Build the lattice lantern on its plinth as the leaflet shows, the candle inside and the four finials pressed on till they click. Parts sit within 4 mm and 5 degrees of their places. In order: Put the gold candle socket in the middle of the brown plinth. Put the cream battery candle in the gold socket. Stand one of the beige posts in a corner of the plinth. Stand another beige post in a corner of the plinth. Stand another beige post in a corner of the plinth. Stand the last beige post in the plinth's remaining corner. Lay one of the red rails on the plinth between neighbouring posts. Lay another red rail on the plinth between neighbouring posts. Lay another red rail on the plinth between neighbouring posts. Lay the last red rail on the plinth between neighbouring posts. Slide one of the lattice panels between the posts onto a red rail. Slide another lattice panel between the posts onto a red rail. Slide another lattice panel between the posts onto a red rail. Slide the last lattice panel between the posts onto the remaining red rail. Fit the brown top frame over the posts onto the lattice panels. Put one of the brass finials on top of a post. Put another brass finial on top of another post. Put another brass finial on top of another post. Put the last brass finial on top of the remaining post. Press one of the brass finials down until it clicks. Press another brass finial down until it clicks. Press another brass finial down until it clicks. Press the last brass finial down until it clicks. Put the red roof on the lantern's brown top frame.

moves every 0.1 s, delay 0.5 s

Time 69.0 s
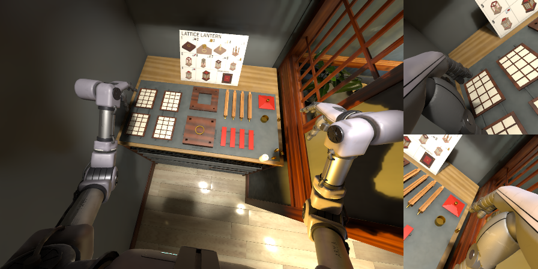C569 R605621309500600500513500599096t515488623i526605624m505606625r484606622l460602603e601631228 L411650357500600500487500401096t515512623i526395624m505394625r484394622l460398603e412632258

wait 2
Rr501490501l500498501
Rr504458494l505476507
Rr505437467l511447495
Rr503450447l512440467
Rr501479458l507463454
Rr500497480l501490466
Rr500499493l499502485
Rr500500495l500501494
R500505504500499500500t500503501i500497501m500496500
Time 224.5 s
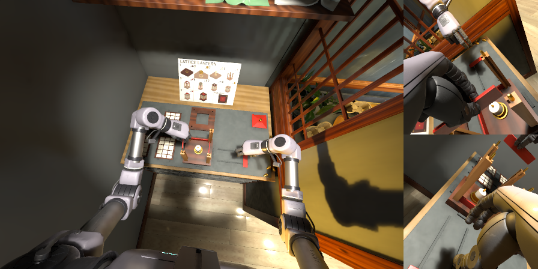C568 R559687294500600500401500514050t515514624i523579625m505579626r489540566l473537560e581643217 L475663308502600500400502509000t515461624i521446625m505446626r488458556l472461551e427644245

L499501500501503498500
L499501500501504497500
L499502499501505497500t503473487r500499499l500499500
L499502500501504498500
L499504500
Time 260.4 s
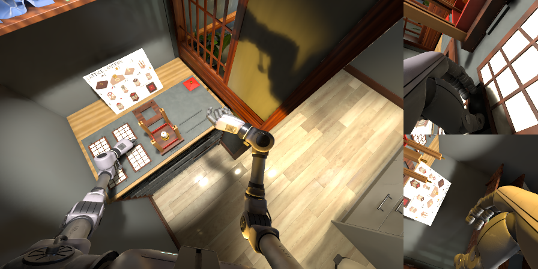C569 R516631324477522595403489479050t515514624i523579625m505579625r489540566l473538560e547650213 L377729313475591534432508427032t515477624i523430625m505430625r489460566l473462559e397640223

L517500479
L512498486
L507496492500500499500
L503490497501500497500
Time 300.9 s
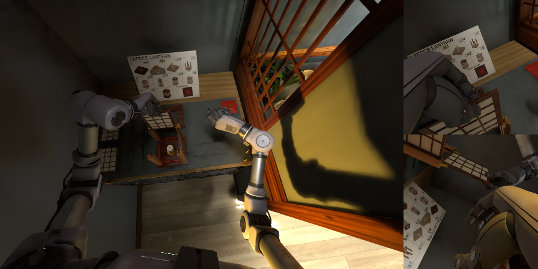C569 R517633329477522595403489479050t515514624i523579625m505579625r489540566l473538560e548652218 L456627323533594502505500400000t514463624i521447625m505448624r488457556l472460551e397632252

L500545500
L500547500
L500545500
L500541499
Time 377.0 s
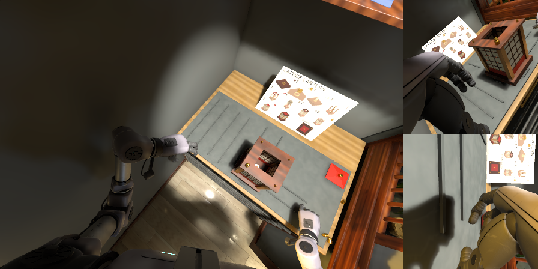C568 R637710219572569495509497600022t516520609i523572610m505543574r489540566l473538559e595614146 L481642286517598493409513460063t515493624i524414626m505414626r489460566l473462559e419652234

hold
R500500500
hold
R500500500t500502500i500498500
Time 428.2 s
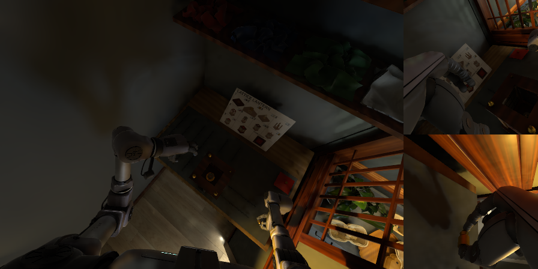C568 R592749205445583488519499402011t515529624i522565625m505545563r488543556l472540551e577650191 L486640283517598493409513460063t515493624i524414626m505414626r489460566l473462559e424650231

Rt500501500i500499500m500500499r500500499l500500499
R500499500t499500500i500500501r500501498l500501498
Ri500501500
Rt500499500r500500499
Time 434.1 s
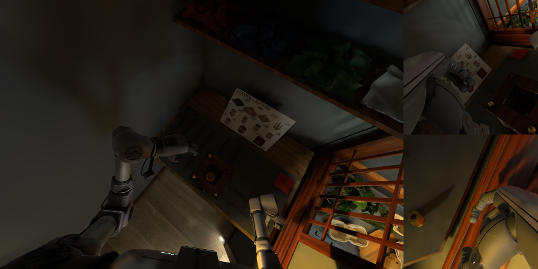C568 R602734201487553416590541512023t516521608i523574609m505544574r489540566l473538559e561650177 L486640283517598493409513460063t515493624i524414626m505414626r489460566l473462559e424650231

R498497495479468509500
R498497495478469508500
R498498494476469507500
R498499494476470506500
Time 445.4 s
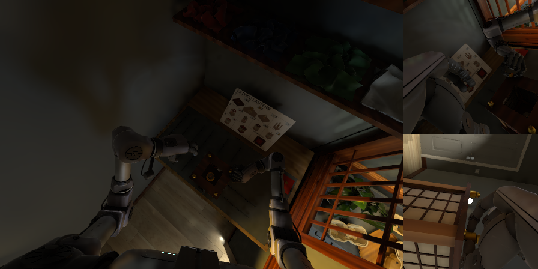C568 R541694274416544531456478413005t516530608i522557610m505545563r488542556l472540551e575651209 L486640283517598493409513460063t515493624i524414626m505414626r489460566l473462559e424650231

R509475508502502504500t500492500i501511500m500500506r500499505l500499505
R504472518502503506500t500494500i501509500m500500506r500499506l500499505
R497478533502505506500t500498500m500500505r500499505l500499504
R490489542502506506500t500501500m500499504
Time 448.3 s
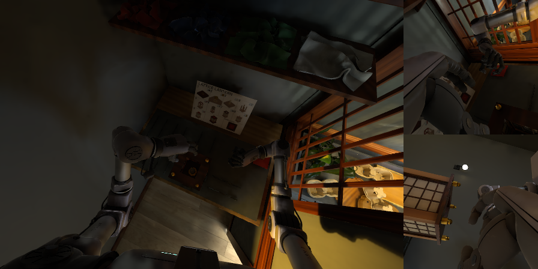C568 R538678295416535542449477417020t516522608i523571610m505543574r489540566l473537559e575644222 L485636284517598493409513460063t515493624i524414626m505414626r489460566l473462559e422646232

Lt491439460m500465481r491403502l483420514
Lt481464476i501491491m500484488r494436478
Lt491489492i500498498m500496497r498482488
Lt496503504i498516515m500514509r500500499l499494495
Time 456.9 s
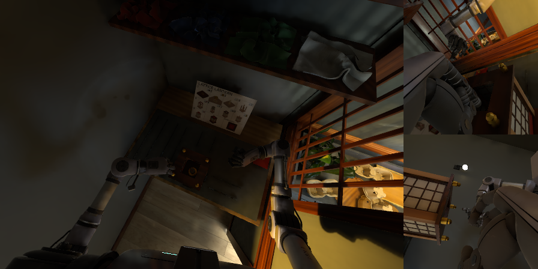C568 R538678295416535542449477417020t516522608i523571610m505543574r489540566l473537559e575644221 L462676273535594499407534486000t521456580i520453624m505456574r489460566l473463560e395634200

L500514500
L500515500
L500514499
L500512499
L499513498
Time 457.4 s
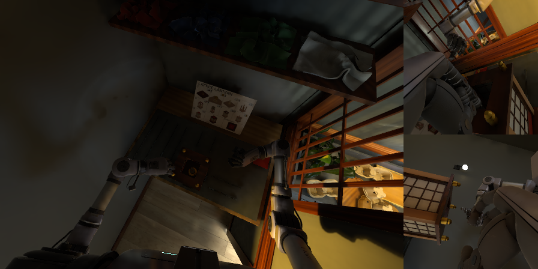C568 R538678295416535542449477417020t516522608i523571610m505543574r489540566l473537559e575644222 L462679273535594499407534486000t521456580i520453624m505456574r489460566l473463560e396635200

L499512498
L499506498
L500498498
L505489496i500501500
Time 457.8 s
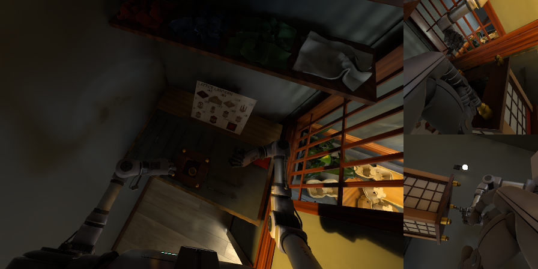C568 R538678296416535542449477417020t516522608i523571610m505543574r489540566l473537559e575644221 L463684273536593499407535486000t521456580i520453624m505456574r489460566l473463560e399637200

L512481494
L526483488i500499500
L540490482i500499500
L551496478
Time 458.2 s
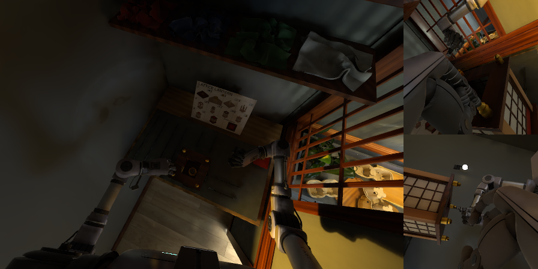C568 R538678296416535542449477417020t516522608i523571610m505543574r489540566l473537559e575645222 L462684273536593499407535486000t521456580i520453624m505456574r489460566l473463560e399637200

L553499478
L546502482
L532504487
L518509493
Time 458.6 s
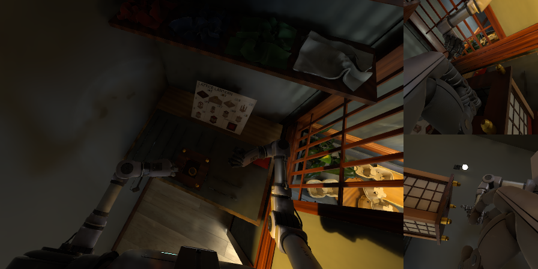C568 R538678295416535542449477417020t516522608i523571610m505543574r489540566l473537559e575644221 L466678271535594499407534486000t521456580i520454624m505456574r489460566l473463560e401637197

L507513497
L502514499
L500514499
L500513500
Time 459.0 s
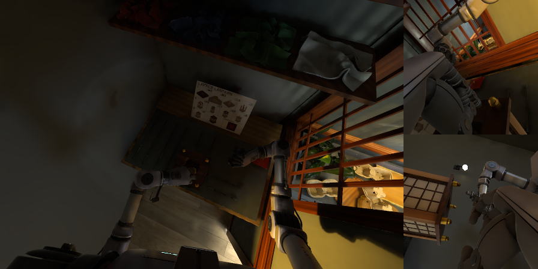C568 R538678295416535542449477417020t516522608i523571610m505543574r489540566l473537559e575644222 L490677261535594499407534486000t521456580i520455624m505456574r489460566l473463560e426643187

L499513500i500498501
L499512499
L499510498i500498501
L500503498i500498501
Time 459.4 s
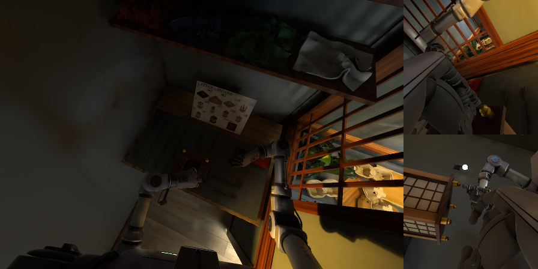C568 R538678295416535542449477417020t516522608i523571610m505543574r489540566l473537559e575644222 L495682259535594499407534486000t521456580i520455624m505456574r489460566l473463560e434643184

L500494498
L500482500
L500471501
L500473500i500499500
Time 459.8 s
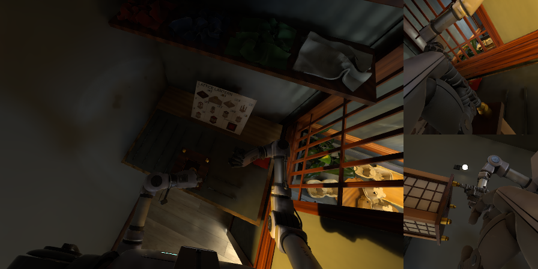C568 R538678296416535542449477417020t516522608i523571610m505543574r489540566l473537559e575645221 L495684259536593499408536486000t521456580i520454624m505456574r489460566l473463560e433643185

L500480499i500499500
L500490500i500499500
hold
Li500498501
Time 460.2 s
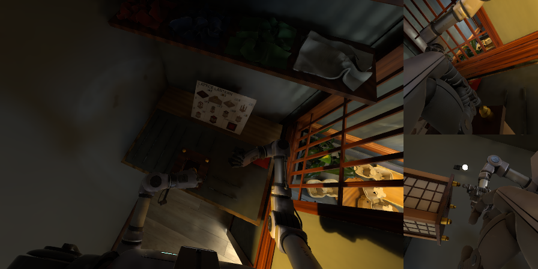C568 R538678295416535542449477417020t516522608i523571610m505543574r489540566l473537559e575644222 L495680259535594499407534486000t521456580i520453625m505456574r489460566l473463560e433643184

Li500498501
hold
Rt500498503i500503505m500500504
Rt499490512i501514514m500505523
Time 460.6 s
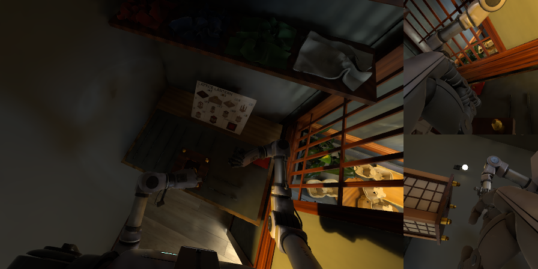C568 R538678295416535542449477417020t516522608i523571610m505543574r489540566l473537559e575644221 L495671259535594499407534486000t521456580i520454624m505456574r489460566l473463560e432643185

Rt499476516i502527515m500528544
Rt500471510i502526508m500552543
Rt501477502i502518500m500555525
Rm500533506
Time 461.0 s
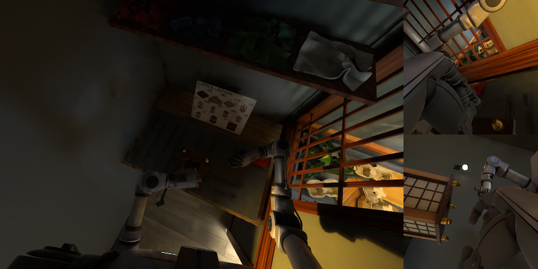C568 R538678295416535542449477417020t516522608i523571610m505543574r489540566l473537559e575644221 L495671259535594499407534486000t521456580i520453624m505456574r489460566l473463560e432643185

Rt500495499m500516500
hold
Ri500501500
hold
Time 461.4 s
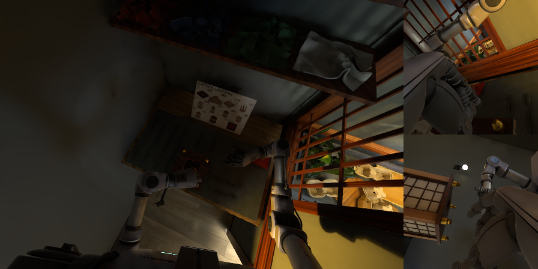C568 R538678295416535542449477417069t515500624i525598626m505569619r489540566l473537559e575644222 L495671259535594499407534486000t521456580i520453625m505456574r489460566l473463560e432643185

hold
hold
R504504501496502497500t500507502i500498501m500499500
R509508502490505493500t500511502i499495501m500495500
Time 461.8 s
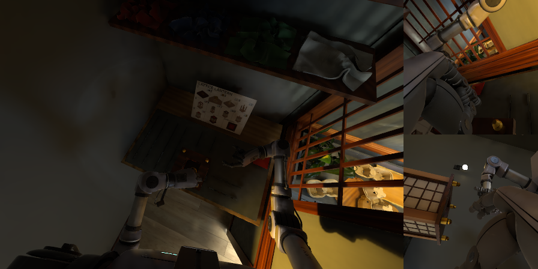C568 R538678295416535542449477417096t515488623i526605624m505605625r489540566l473537559e575644222 L495671259535594499407534486000t521456580i520453625m505456574r489460566l473463560e432643185

R516514504482510488500t500513501i499492501m500492500
R521520506476514484500t500512500i499491500m500490500
R524523507473518483500t500510500i499494499m500489500
R525523507473521483500t500510500m500489500
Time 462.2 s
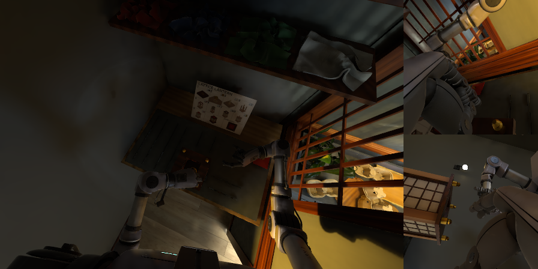C568 R538678295416535542449477417096t515488623i526606624m505606625r489540566l473537559e575644222 L495671259535594499407534486000t521456580i520453625m505456574r489460566l473463560e432643185

R527524506474524484500t500510500i500496499m500489500
R527524507475526484500t500511500i499493500m500489500
R527524506477528485500t500511500i499491500m500489500
R528524506479530487500t500509500i499490500m500489500
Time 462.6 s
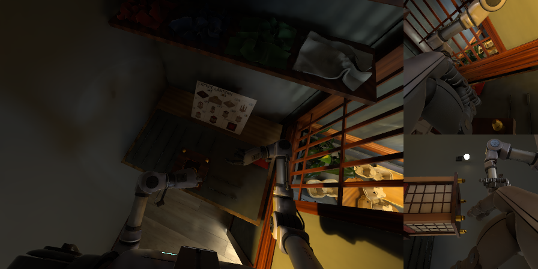C568 R545685297430558540434467432080t515502625i525596627m505598625r489540566l473537559e577644221 L495671259535594499407534486000t521456580i520453625m505456574r489460566l473463560e432643185

R529524505481532488500t500503500i499490500m500489500
R530524506482534488500t500502500i499489500m500495500
R530524505486534490500t500502500i500495500m500496500
R532525504488537490500i500495500
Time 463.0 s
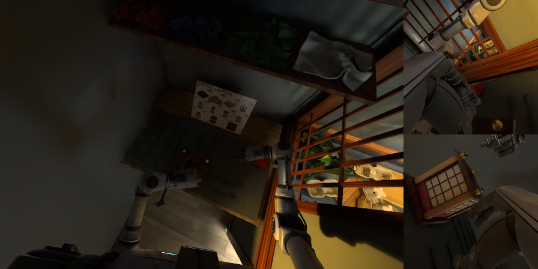C568 R558696300460587530409467474057t515514625i524588626m505584625r489540566l473537559e578644220 L495671259535594499407534486000t521456580i520453625m505456574r489460566l473463560e432643185

R534525503491538490500t500503499i500497499m500497499
R534525503495537491500t500507498i500494499m500496499r500500497l500501498
R537526502499538491500t499500500i500498500m500501500r500501500l500501500
R539526500503538491500m500502501r500500501l500500501
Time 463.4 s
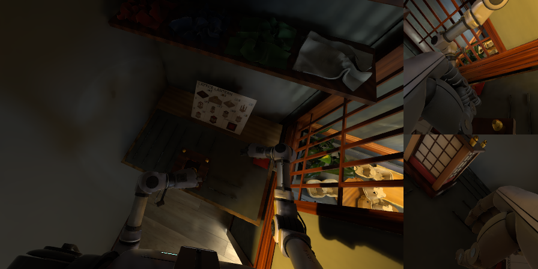C568 R572707302488598513405485528037t515522625i523575626m505571625r489540566l473537559e577645218 L495671259535594499407534486000t521456580i520453625m505456574r489460566l473463560e432643185

R536525498506532491500t500497501
R533525498508527491500
R522520498507517494500
R510514498504508496500
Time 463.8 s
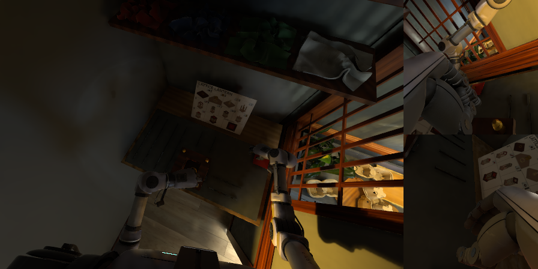C568 R587718303505600499435504576028t515526624i523569625m505568625r489540565l473538559e576646215 L495671259535594499407534486000t521456580i520453625m505456574r489460566l473463560e432643185

R504508499
hold
R501500500
hold
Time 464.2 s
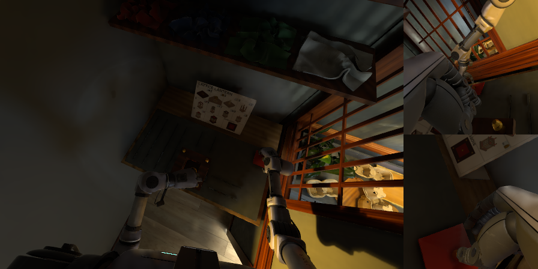C568 R604730303516599500480503598030t515524624i522569626m505570626r489540566l473538560e573647213 L495671259535594499407534486000t521456580i520453625m505456574r489460566l473463560e432643185

R500501500t500502500i500498500m500497500
R501506500t500506500i499494500m500494500
R502512501
R503515501t500505500i499494500m500494500
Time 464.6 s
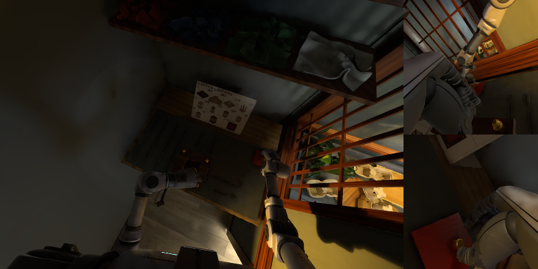C568 R607733303519598503488500599030t515524624i522569626m505570626r489540566l473538560e572647214 L495671259535594499407534486000t521456580i520453625m505456574r489460566l473463560e432643185

R503515500t500504500i499494500m500494500
R502510499t500504500i499494500m500494500
R501504500t500505500i499494500m500494500
R500502500t500500499i500499500m500494500
Rt500507498i500496498m500497498
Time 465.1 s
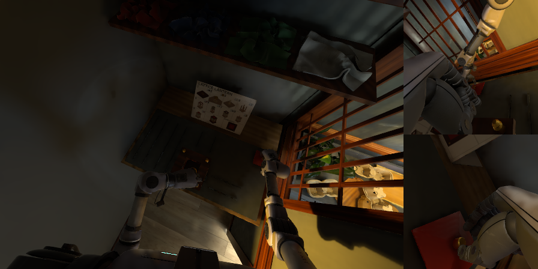C568 R608736303520598503487500599021t515529624i522564626m505565626r489540566l473538560e572646217 L495671259535594499407534486000t521456580i520453625m505456574r489460566l473463560e432643185

Rt502520493i499491496m500493495r500500497l500500498
Rt503530488i499485494m500489493
Rt504532486i499484494m500486493r500500497l500500497
R500500500r500500497
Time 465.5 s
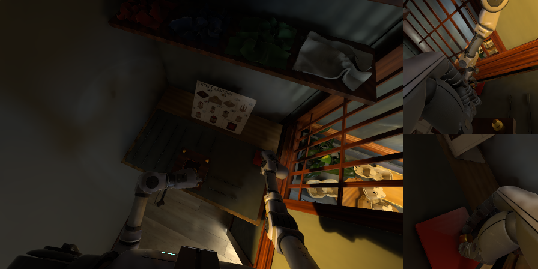C568 R608740303520598503487500599012t515532625i521559626m505558626r489540566l473538560e573645221 L495671259535594499407534486000t521456580i520453625m505456574r489460566l473463560e432643185

R500495500i499484493r500500497l500500498
R498488501500499500500r500500497l500500498
R491478504497496501500t504530487i499483493r500500497l500500498
R481469509494492502500
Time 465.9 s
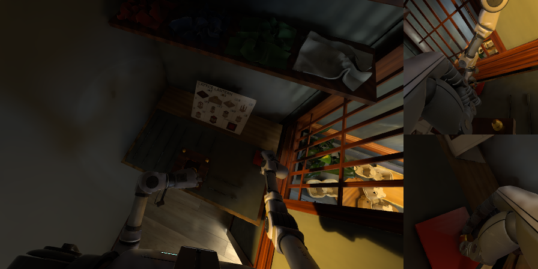C568 R608740303520598503487500599009t515533624i521557625m505556625r489540564l473538558e572645221 L495671259535594499407534486000t521456580i520453625m505456574r489460566l473463560e432643185

R471466514490486504500r500501497l500501498
R464466515488481505500
R468471514490482504500
R478482508493487504500m500486492r500501499l500501498
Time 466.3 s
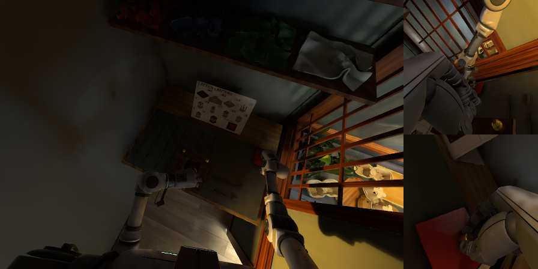C568 R607737303519598502486500599008t515534624i521557625m505556625r489540560l473538555e572646219 L495671259535594499407534486000t521456580i520453625m505456574r489460566l473463560e432643185

R489490503
R497496501499498501500
R499500500r500501499l500501499
hold
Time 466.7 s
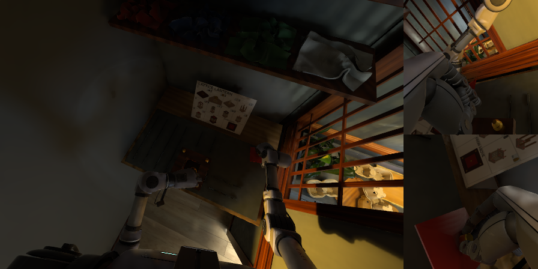C568 R594722308515599492464513592008t515534624i521558626m505556625r488541557l473538553e570646219 L495671259535594499407534486000t521456580i520453625m505456574r489460566l473463560e432643185

hold
hold
B498502500
B493507500
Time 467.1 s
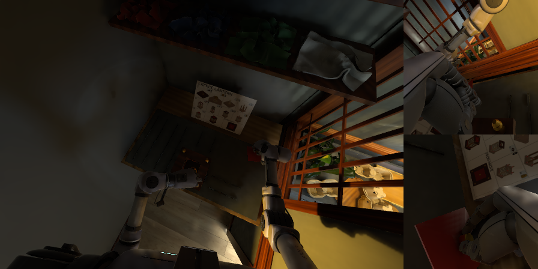C568 R590719309514598489456516588008t515534624i521558625m505556625r488542556l472539551e569646222 L494671259535594499407534486000t521456580i520453625m505456574r489460566l473463560e432643185

B485515500
L499500499 B477523500
B470530500
B465535500
B460540500
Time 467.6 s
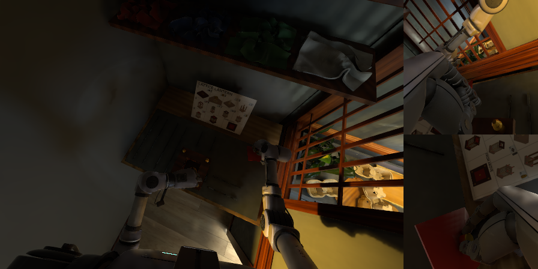C568 R590719309513598489456516588008t515534624i521558625m505556625r488543555l472540551e569646222 L494671259535594499407534486000t521456580i520453625m505456574r489460566l473463560e432643185

B456544500
B454546500
B453546500
B455544500
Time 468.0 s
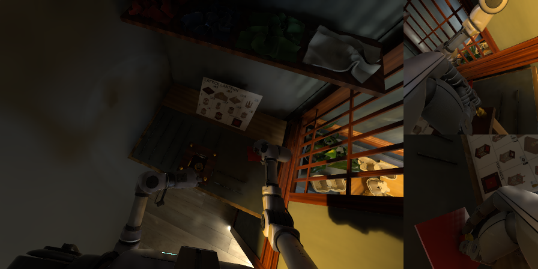C569 R590723308513598489456516588008t515534624i521558625m505556625r488543555l472540551e568649221 L494675258535594499407534487000t521456580i520453625m505456574r489460566l473463560e431647184

B457543500
B459541500
B465536500
B470531500
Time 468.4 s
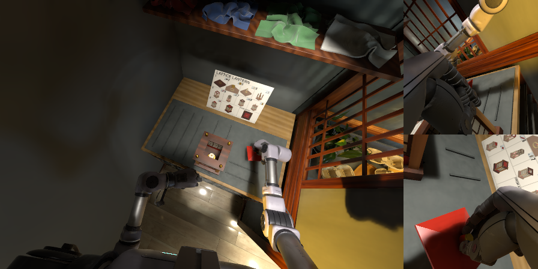C569 R582723303513598489455516588008t515534624i521558625m505556625r488543555l472540551e565650218 L487675251535594499407534486000t521456580i520453625m505456574r489460566l473463560e428647179

B476524500
B483516500
B491508500
hold
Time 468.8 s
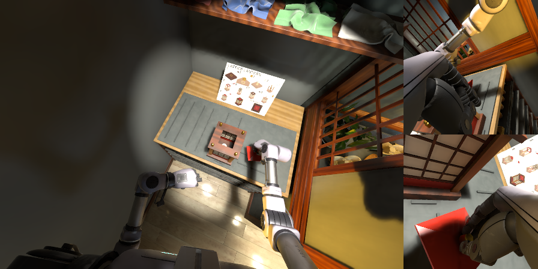C569 R588722307513598489456516588008t515534624i521558625m505556625r488543555l472540551e568649220 L493674257535594499407534487000t521456580i520453625m505456574r489460566l473463560e430646183

hold
hold
hold
hold
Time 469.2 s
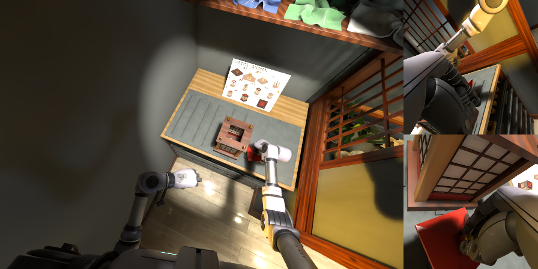C569 R591723306513598489456516589008t515534624i521558625m505556625r488543555l472540551e570650220 L495675256535594499407534487000t521456580i520453625m505456574r489460566l473463560e433647183

hold
R502491505501504502500
R505479511502509506500
R510464519504516510500
R513452524505522513500
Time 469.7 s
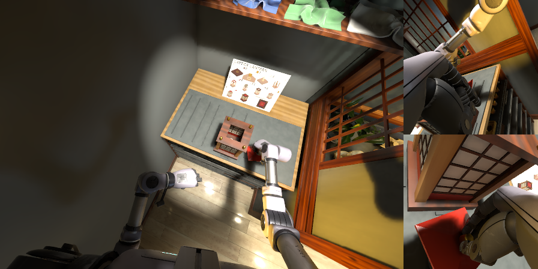C569 R591723307513598489456516589008t515534624i521558625m505556625r488543555l472540551e570650220 L495675257535594499407534487000t521456580i520453625m505456574r489460566l473463560e433647183

R514444527506524516500
R513439528506523517500
R509440526506517515500
R503440526508510511500
